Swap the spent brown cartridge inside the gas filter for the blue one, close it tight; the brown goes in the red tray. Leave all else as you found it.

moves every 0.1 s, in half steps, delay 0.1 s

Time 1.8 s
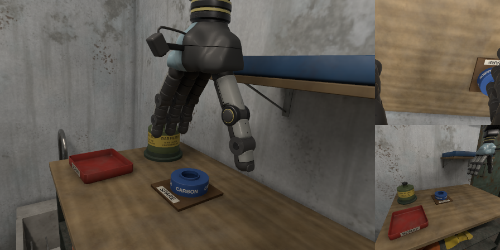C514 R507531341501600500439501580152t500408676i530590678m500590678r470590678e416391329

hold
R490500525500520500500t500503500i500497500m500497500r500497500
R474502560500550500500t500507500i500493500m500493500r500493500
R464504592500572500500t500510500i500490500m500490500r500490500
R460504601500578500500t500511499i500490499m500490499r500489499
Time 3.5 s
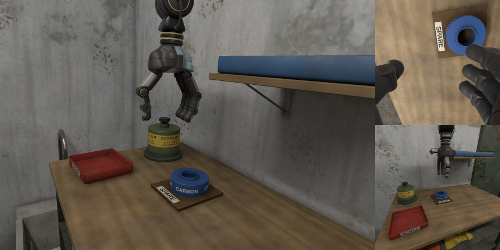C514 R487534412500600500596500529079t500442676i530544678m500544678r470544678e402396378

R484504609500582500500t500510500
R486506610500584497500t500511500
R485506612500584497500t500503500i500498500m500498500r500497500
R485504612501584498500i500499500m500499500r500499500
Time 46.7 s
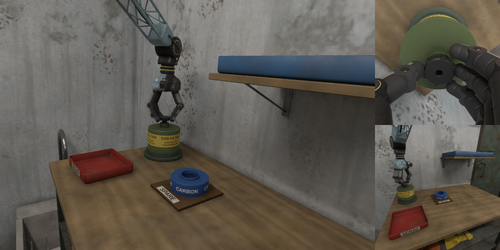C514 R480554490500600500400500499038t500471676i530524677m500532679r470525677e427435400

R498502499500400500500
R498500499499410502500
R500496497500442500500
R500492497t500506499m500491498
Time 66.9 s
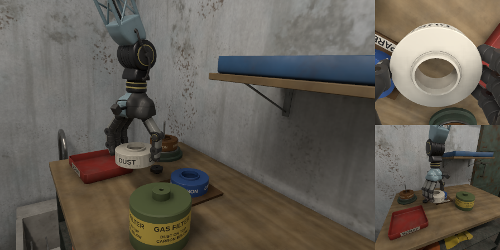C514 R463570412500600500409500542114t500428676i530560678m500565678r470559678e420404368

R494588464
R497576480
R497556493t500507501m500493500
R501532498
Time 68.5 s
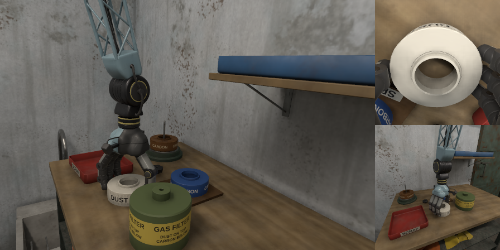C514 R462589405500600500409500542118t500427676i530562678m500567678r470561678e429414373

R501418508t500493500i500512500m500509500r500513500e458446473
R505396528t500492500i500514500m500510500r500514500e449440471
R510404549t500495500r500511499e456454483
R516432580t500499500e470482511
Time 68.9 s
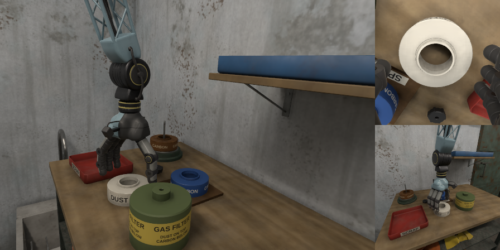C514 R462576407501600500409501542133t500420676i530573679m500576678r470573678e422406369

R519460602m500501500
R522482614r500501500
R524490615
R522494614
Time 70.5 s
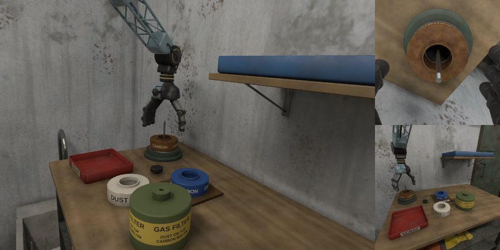C514 R480562490500600499409500542137t500419676i530578679m500579678r470579678e422438406

hold
R500500500
R500516500
R503544500
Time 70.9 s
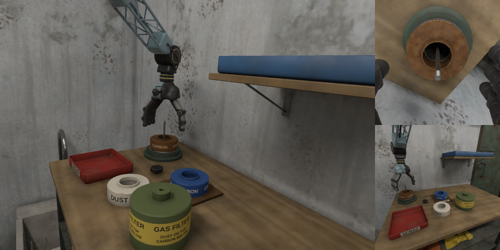C514 R479562490500600500409500542137t500419676i530578679m500579678r470579678e422438406

R503568500
R501574498
R498560499
R498546499
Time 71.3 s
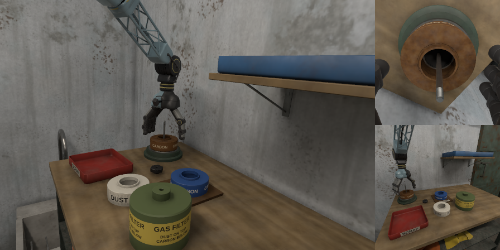C514 R480574490500600500409500542137t500419676i530578679m500579678r470579678e425445409

R500530500
hold
hold
R500498500
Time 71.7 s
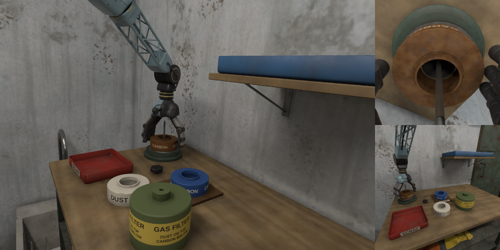C514 R480580490500600500409500542137t500419676i530578679m500579678r470579678e425448410

hold
Rt500502500i500500499m500498500r500497500
Rt500506500i500496499m500494500r500494500
Rt500509500i500493499m500491500r500491500
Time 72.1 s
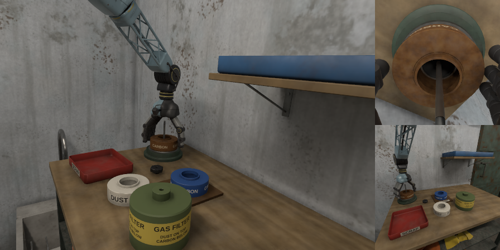C514 R480580490500600500409500542137t500419676i530578678m500579678r470579678e426448410

Rt500511500i500490500m500489500r500489500
Rt500509500i500489500m500489500r500489500
Rt500507500i500494500m500494500r500494500
Rt500506500i500494500m500500501r500496500
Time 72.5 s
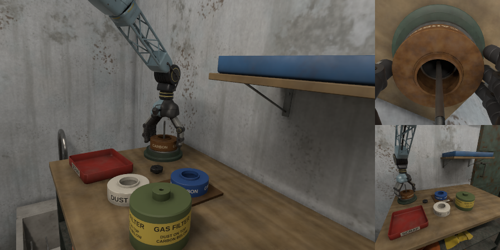C514 R480580490500600500409500542116t500429676i530568678m500568678r470567678e425448410

Rt500504502i500495501m500493501r500495501
Rt500516502i500490501m500486501r500489501
Rt500526502i500486501m500479501r500485501
R500496500t500524501i500489501m500482501r500488501
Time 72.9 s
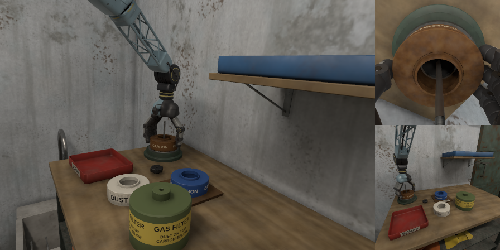C514 R480580490500600500409500542113t500432677i530561678m500567678r470561678e425447410

R501474498t500526500i500486500m500479500r500486500
R501444498t500522500i500489500m500481500r500488500
R500408500t500519500i500491500m500483500r500490500
R499388502t500516500i500493500m500486500r500492500
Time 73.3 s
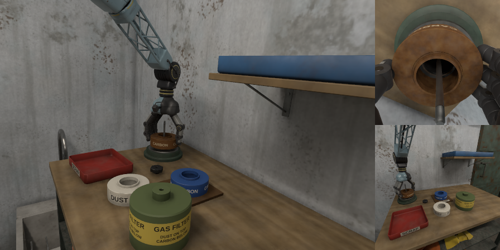C514 R480573490500600500409500542112t500431677i530560679m500566678r470560679e424442408

R499380502500502500500t500513501i500495500m500487501r500494500
R500380497500506500500t500511501i500496500m500489501r500495500
R488386489500510500500t500509501i500497500m500490501r500496500
R476398478499514502500t500507501i500498500r500497500e462430473
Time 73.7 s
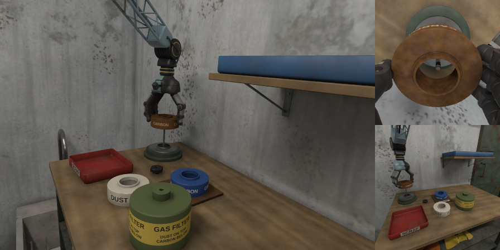C514 R479550490501600500410500544113t500430676i530560679m500566678r470560679e420429402

R453434459499514502500t500507500m500491500
R436476445500514500500t500506500i500499500r500498500
R426520435500516500500m500492500
R425544432499516502500
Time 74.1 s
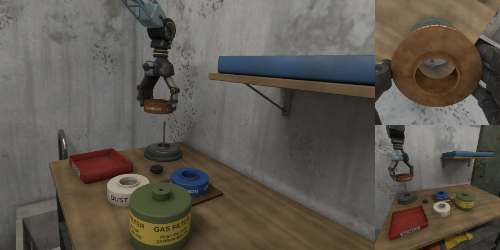C514 R469540481501600501415500553114t500429676i530560678m500566678r470560678e411414396

R427560433497516500500
R428564436497516500500
R426562438500516500500t500506501
R428564436499516502500
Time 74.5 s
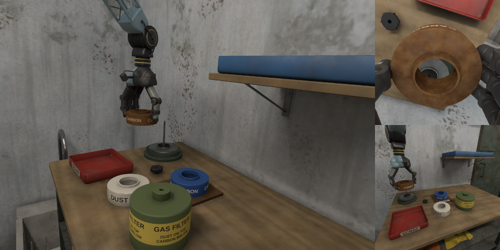C514 R456550470501600500421500561114t500429676i530560678m500566678r470560678e407410394

R430564436499516502500
R428564436499516502500
R426564438500516500500
R428562436500516500500
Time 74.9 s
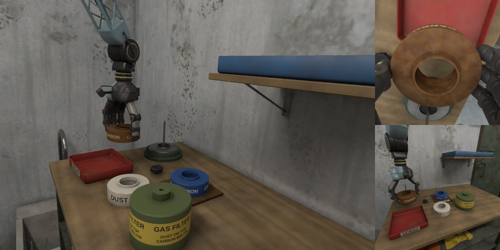C514 R440565456500600500429500571114t500429676i530560678m500566678r470559678e401406394

R434558441500514500500e476502520
R441550448499512502500e478504521
R463530469498508499500e488504514
Re498502503
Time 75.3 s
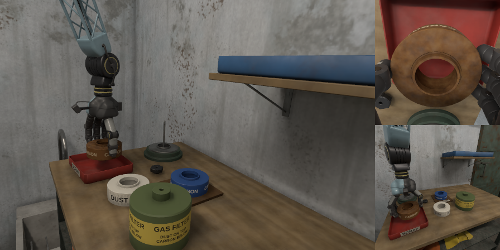C514 R428576447500600501436500577114t500429676i530560678m500566678r470559678e398407397

R501498498500500500500
hold
hold
R498514506499498502500
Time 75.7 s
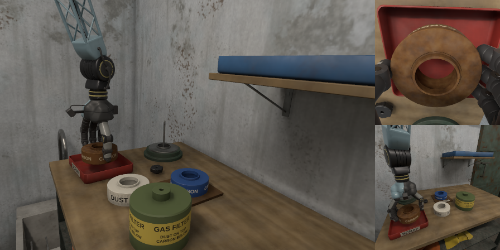C514 R426577445500600500437500578114t500429676i530560678m500566678r470559678e398407397

R497532510499496502500
R497542510500496500500
R499536504
R498528499
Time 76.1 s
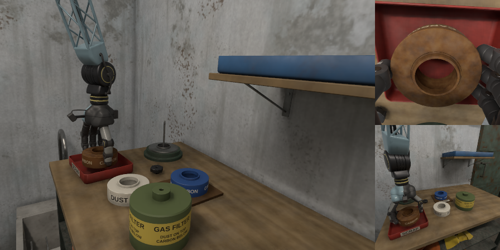C514 R426584447500600500435500576114t500429676i530560678m500566678r470559678e401412402

R501520498
R500512500
hold
hold
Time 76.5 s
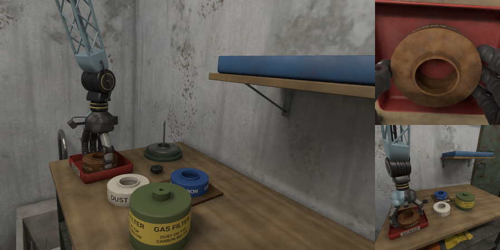C514 R426588446500600500435500576114t500429676i530560678m500566678r470559678e402414403

hold
R500500500t500505501m500495501r500499500
Rt500502500i500499500m500498500
Rt500499500i500501500m500501500r500501500
hold
Rt500499500i500502500m500501500r500502500
R501496498t500499500i500502500m500501500
R500476500t500497500i500504500m500503500r500504500
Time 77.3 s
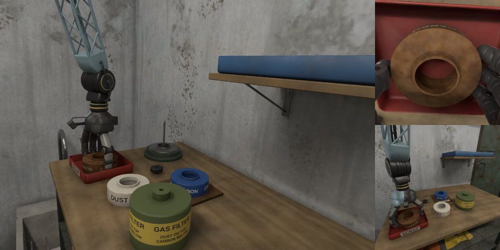C514 R426588447500600500435500576117t500427676i530561679m500567678r470560678e402414403

R501450498t500495500i500509500m500506500r500509500e480466476
R507424497500496500500t500494500i500512500m500509500r500513500e477450459
R519412491500494500500t500497500m500506500e482446446
R546418484500492500500m500502500e501454440
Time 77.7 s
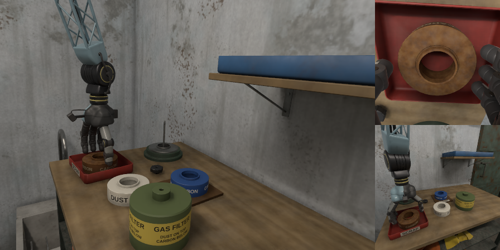C514 R427577446500600500434500575129t500422676i530571679m500574678r470571679e398406396

R572436475499492502500t500501500e522470445
R594464468499492502500t500501500
R603488465499492502500
R605502462500492500500
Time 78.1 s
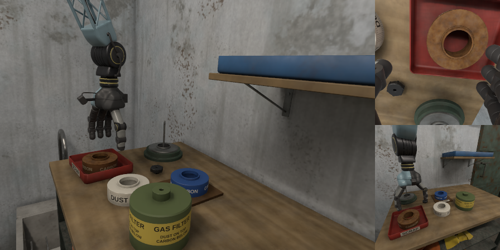C514 R441566441500600500430500571129t500423676i530574679m500575678r470574679e405402386

R605506462500492500500
R605506462500492500500
R604506464500492500500
R604506464501492498500
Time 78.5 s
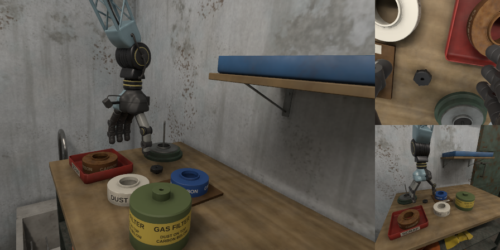C514 R460567434500600500426500568129t500423676i530574679m500575678r470574679e414406381

R605504462501492498500
R605504462500492500500
R607506463500492500500
R604506464500492500500e549536476
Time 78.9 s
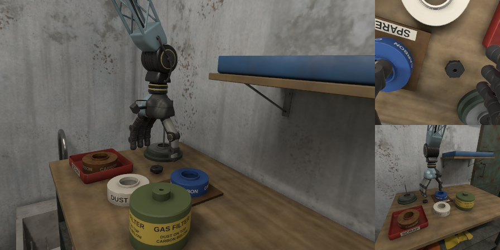C514 R481567426500600500423500563129t500423676i530574679m500575678r470574679e426411374

R604506464501492498500
R598504466501492498500
R585506470501494498500
R553502481
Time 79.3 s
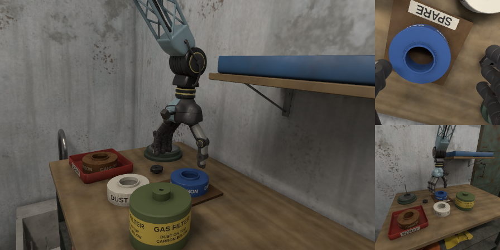C514 R501569419499600500419500559129t500423676i530574679m500575678r470574679e436419369

hold
R500498500
hold
hold
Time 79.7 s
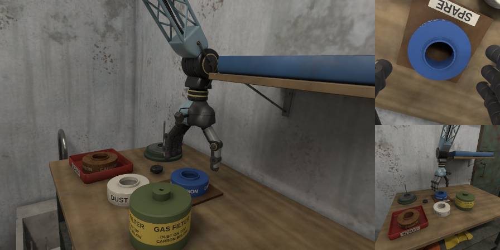C514 R508569416500600500418500558129t500423676i530574679m500575678r470574679e439422367

R496530502t500497500i500504499m500503500r500503499
R491558506
R492576504r500503500
R498566503i500501500
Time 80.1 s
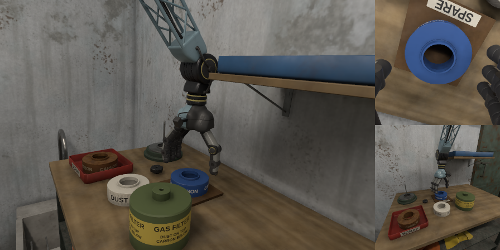C514 R507574417500600500418500558133t500421676i530576678m500577678r470576678e440425368

R498552499
R500540500
R500522500
hold
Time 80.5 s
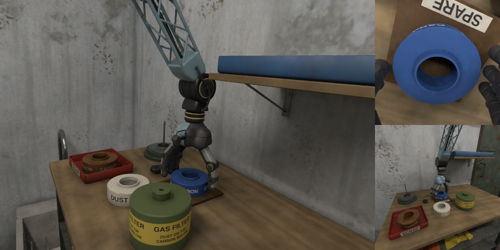C514 R507586417500600500418500558135t500420676i530577678m500578678r470578678e444432370

hold
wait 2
R500500500t500505500i500496500m500497500r500497500
Rt500508500i500493500m500493500r500494500
Rt500511500i500490500m500490500r500491500
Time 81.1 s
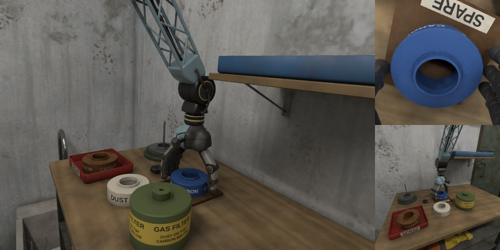C514 R507587417500600500418500558131t500422676i530576678m500576678r470576678e444432371

Rt500510500i500489500m500489500r500489500
Rt500508500i500495500m500495500r500490500
Rt500494500i500495500m500500501r500496500
Rt500496501i500499500m500499500r500501500
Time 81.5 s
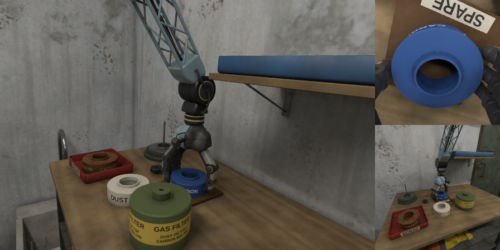C514 R507587417500600500418500558116t500430675i530566678m500569678r470565678e444432371

Rt500507502i500493501m500492501r500496501
Rt500523502i500488501m500486501r500490501
Rt500532501i500484501m500482501r500484501
Ri500486500m500482501r500488500
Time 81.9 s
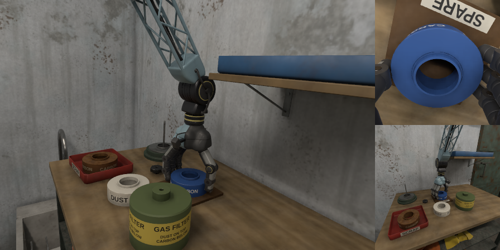C514 R507587417500600500418500558113t500431677i530561678m500567678r470560679e444432371

Rt500529499i500483499m500478500r500487499
R500486500500498500500t500527499i500484499m500479500r500488499
R500458500500496500500t500524499i500485499m500481500r500490499
R500422500500492500500t500520500i500489500m500485500r500493500
R500392500500488500500t500516501i500491500m500488500r500496500
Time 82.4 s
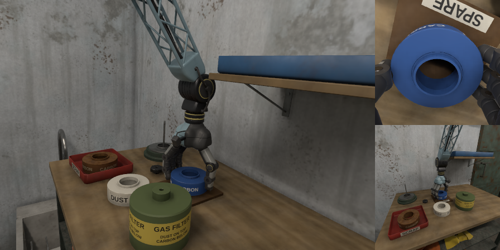C514 R507582417500600500417500556113t500430676i530560678m500566678r470559679e442427369

R499380502500484500500t500512501i500493500m500490500r500498500e461434475
R498376506500484500500t500509501i500495500m500491501r500499500
R491382523499484502500t500507501i500496500m500492501r500500499
R484392543499484502500t500506501m500493501
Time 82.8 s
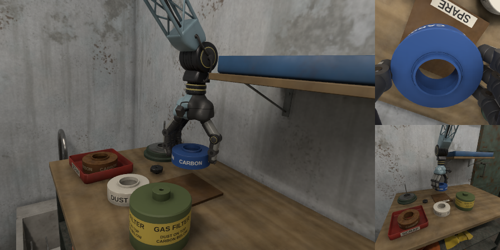C514 R507562417501600500413501548114t500430676i530561678m500567678r470560678e436417365

R473414569499484502500t500506501i500497501r500501500
R465442591500484500500i500497500
R459470606500484500500t500506500
R457494612500482500500t500508501i500496500m500492500r500498500
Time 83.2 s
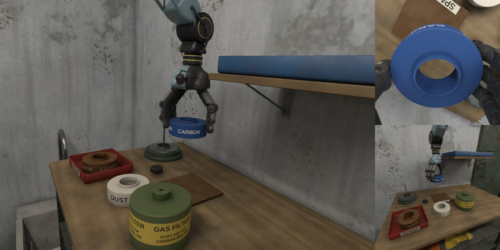C514 R502544429500600500408500539115t500429676i530561678m500567678r470561678e429411366

R456506614500484500500t500510501i500495500m500491500r500497500
R456512611500484500500
R456512611500484500500
R456514611500484500500t500509501m500491501
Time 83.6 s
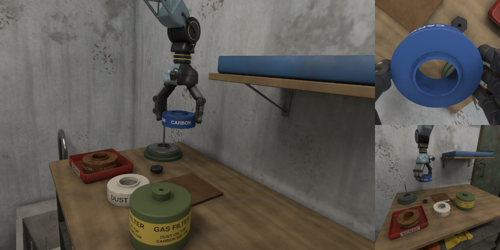C514 R494544452500600500404500528114t500429676i530561678m500567678r470560678e428416378

R456512614502484501500t500508501
R456512614502484501500m500492501r500499500
R458512608501484498500i500496500e484546567
R461512600501484498500e481544565
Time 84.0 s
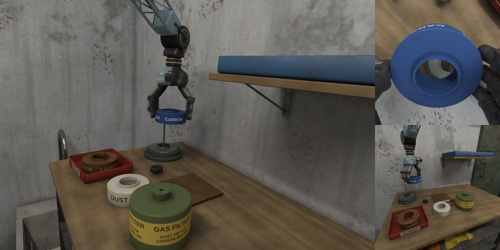C514 R485547475499600499401499517114t500429676i530561678m500567678r470560678e427425391

R470508574501488498500t500507501
R485502538
hold
hold
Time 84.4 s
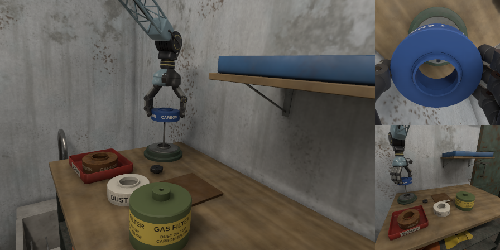C514 R480549490500600499400500509115t500429676i530561678m500567678r470560678e424432401

hold
R500530500
R498562499
R498586499
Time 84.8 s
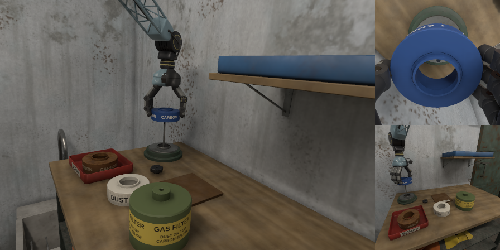C514 R480552490500600500400500509115t500429676i530561678m500566678r470560678e425435402

R500584500
R500582497
R501580498
R500566500
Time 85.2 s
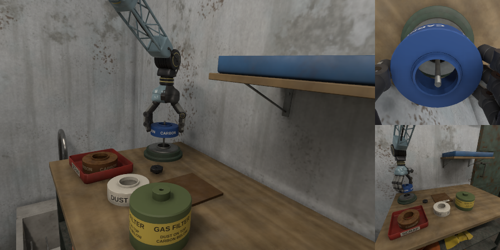C514 R479570490500600500400500509115t500429676i530561678m500566678r470560678e428444405

R500546500
R498530499
R500522497
R500512500
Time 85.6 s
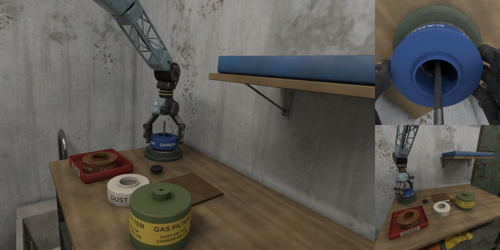C514 R479579490500600500400500509115t500429676i530561678m500567678r470560678e429448407

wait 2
R501502498t500504500i500498500m500496500
Rt500499500i500499500m500499500r500499500
R501504498i500501500m500501500r500501500
Rt500499500
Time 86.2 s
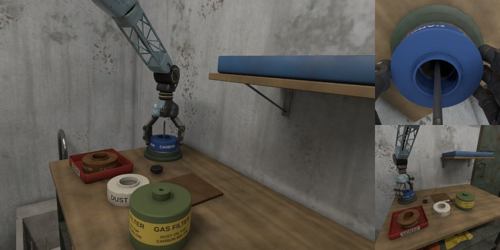C514 R479580490500600500400500509117t500428676i530562678m500568678r470560678e429449407

Rt500499500i500501500m500501500r500502500
R501492498t500498500i500502500m500501500r500502500
R500458497t500495500i500506500m500505500r500506500
R499418492t500494500i500511500m500509500r500512500
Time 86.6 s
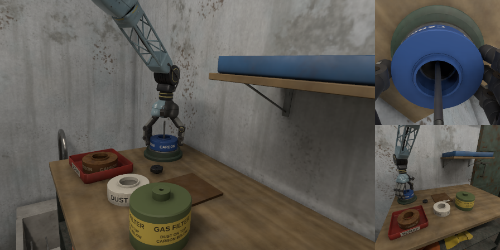C514 R480578490500600500400500509121t500426676i530564678m500570678r470563678e429447406

R494398471t500492500i500513500m500511500r500514500
R489412443t500493500i500511500m500509500r500512500
R484448415t500496500m500504500
R481480396t500499500m500499500
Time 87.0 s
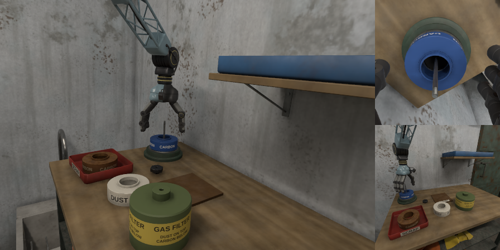C514 R478562482501600500400501509139t500419676i530577678m500581678r470577678e427435400

R478504386
R479512385
R479516385
R478516386
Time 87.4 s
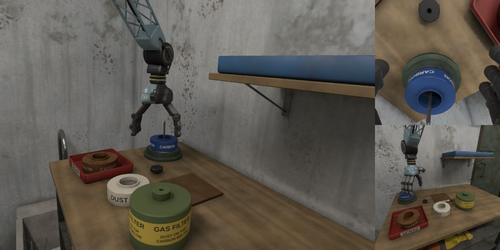C514 R473563457501600500400501509138t500418676i530579678m500579678r470579678e425418384

R478516386e493458448
R478516386e491462450
R478516386e494464449
R479516385e497468449
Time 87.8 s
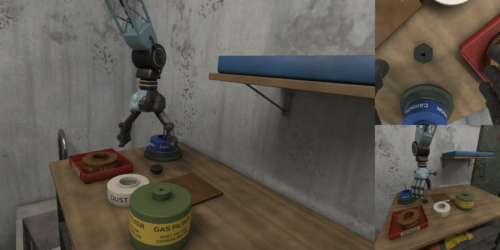C514 R469566437501600500400501509138t500418676i530579678m500579678r470579678e424411376

R479516385e497470449
R478516386e498474452
R478514393e498476454
R483512407e499482460
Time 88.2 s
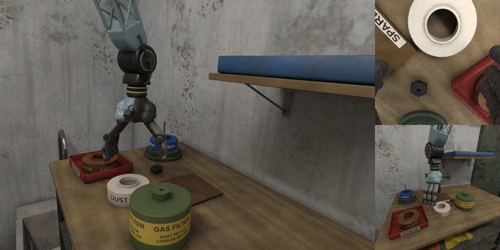C514 R464570415501600500400501509138t500418676i530579678m500579678r470579678e423405366

R487508442e501490474
Re500496490
R500500500
hold
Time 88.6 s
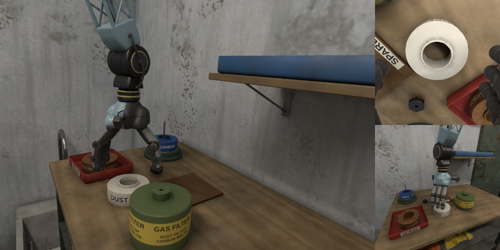C514 R462571405501600500400501509138t500418676i530579678m500579678r470579678e423402360

hold
R501530498
R501558498
R501576498
